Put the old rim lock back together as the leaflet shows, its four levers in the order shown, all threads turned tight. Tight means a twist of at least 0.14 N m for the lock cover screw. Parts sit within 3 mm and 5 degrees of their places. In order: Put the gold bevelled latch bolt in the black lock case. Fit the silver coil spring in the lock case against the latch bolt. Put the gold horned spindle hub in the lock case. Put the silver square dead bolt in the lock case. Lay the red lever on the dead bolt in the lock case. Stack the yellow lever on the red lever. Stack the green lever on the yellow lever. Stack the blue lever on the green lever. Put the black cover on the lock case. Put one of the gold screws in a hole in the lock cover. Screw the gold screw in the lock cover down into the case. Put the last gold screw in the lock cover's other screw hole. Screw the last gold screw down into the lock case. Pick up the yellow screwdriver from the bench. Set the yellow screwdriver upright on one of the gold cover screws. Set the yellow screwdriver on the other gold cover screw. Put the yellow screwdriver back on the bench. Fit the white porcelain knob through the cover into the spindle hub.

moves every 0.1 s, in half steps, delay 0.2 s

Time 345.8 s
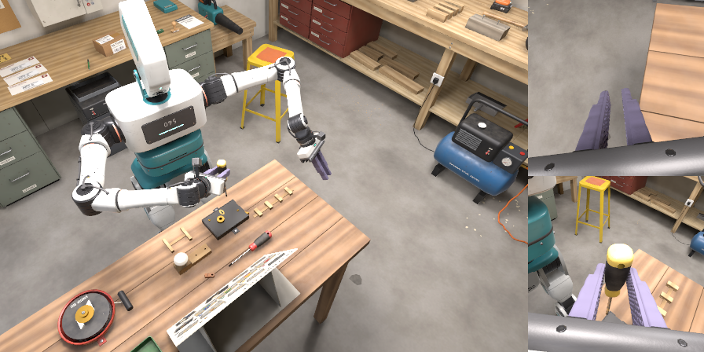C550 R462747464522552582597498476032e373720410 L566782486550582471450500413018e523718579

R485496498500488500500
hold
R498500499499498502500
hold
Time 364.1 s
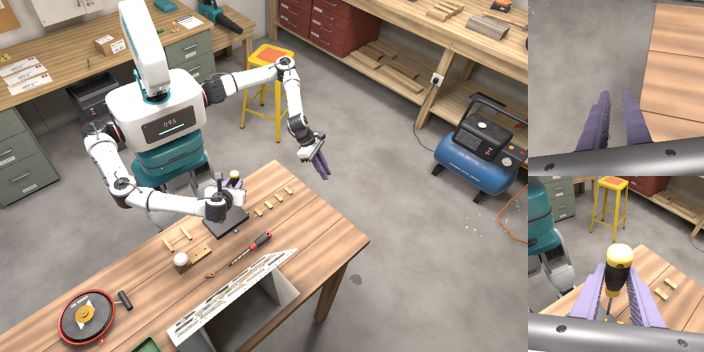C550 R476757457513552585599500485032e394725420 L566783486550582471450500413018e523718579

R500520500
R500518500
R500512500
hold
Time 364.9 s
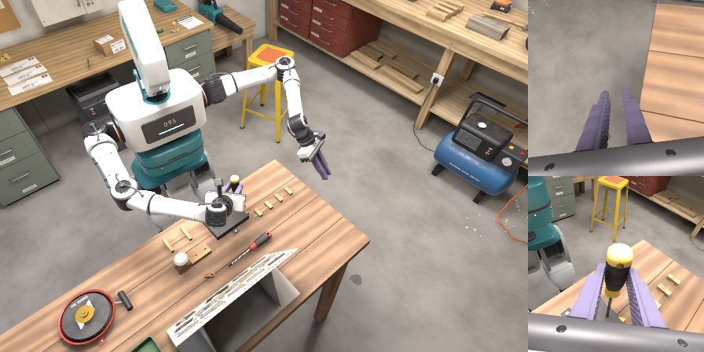C550 R476761457516552584598500481032e392727418 L567783486550582471450500413018e523718579

R499508497497538501500
R502508497499538502500
R502508497499536502500
R502508497499536502500
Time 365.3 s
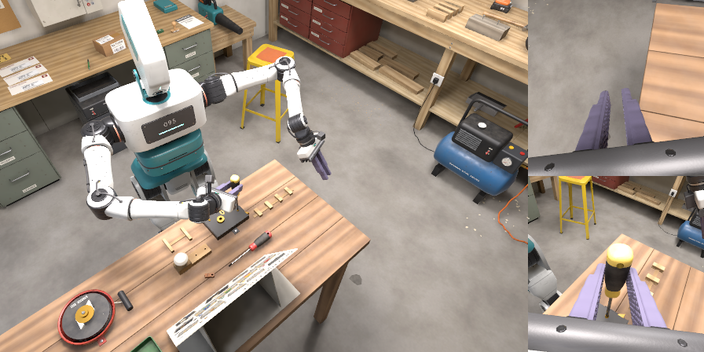C550 R476761457542551575588500452032e374727410 L566782486550582471450500413018e523718579

R502508497499538502500e442476489
R500508496499538502500
R499508497498538503500
R499508497498536503500
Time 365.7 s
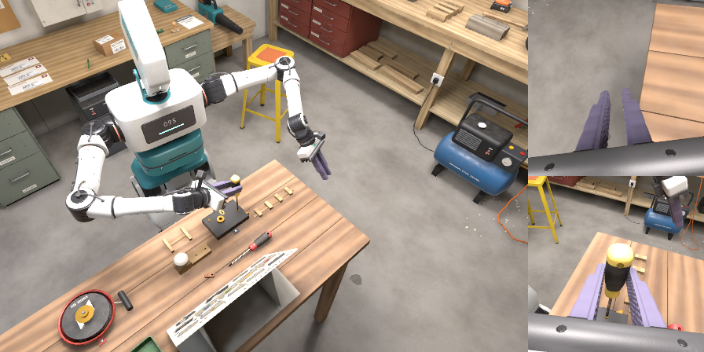C550 R476761457559551563573500432032e362724407 L566782486550582471450500413018e523717579

R499508497498536503500
R502508497499536502500
R501508498499536502500
R501506503499534502500
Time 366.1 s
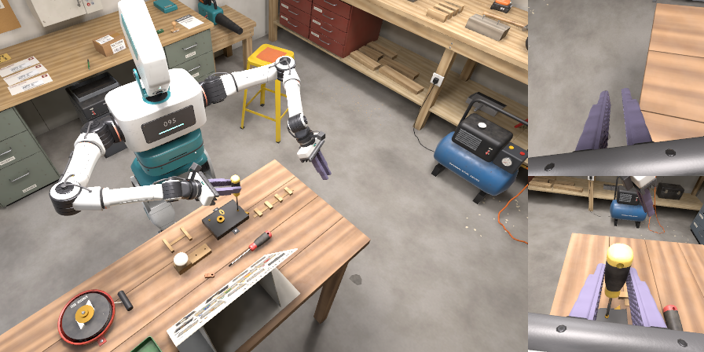C550 R477761457575551542548500413032e356712408 L566782486550582471450500413018e523717579

R498502503501532503500e559320592
R497502496500524504500
R498502495
hold
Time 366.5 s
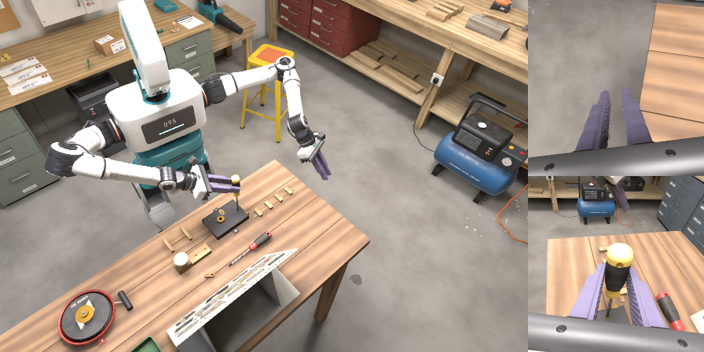C550 R477761457581551527532499405032e364681422 L567783486550582471450500413018e523718579

hold
R500500500499496502500
R498498499499492502500
R497490496
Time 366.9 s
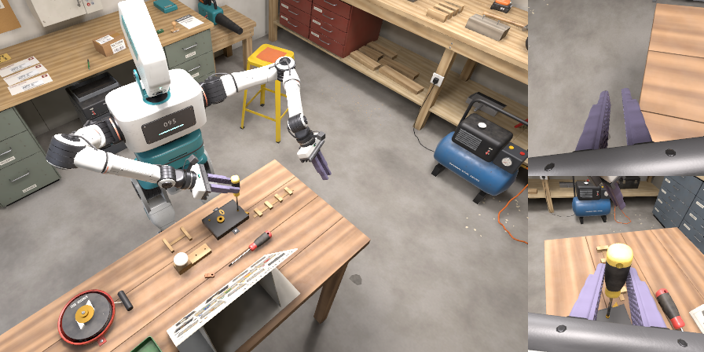C550 R477761457580552529533500406032e363683421 L566782486550582471450500413018e523718579

R500480496498498499500
hold
hold
R500498500
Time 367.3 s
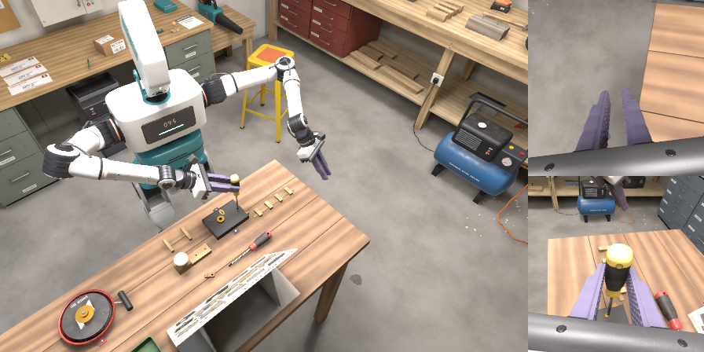C550 R477759456580552530535500406031e360686418 L566782486550582471450500413018e523718579

hold
R499494502
R499472502
R500446500
